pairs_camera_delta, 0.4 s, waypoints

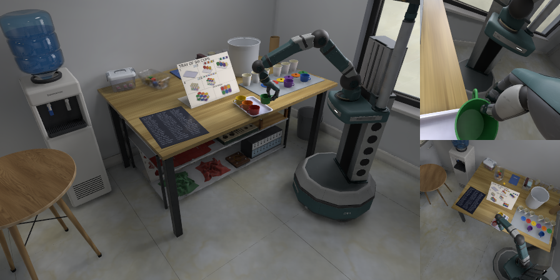R 381 -264 1840, -6 71 71, 96 23 -14, 0, tips 15 42 124, 21 54 125, 4 52 125. Base. Camera 1678, -4 -83 -56

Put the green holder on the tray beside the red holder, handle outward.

position x=-1 y=+32 z=+18 rotation rx=-1.0 ry=-3.0 rz=+1.1 thumb thumb_x=+2 thumb_y=+15 thumb_z=-6 index index_x=-1 index_y=-9 index_z=-4 middle middle_x=+0 middle_y=-5 middle_z=-3 | base forward=+0 left=+0 turn_left=+0.0
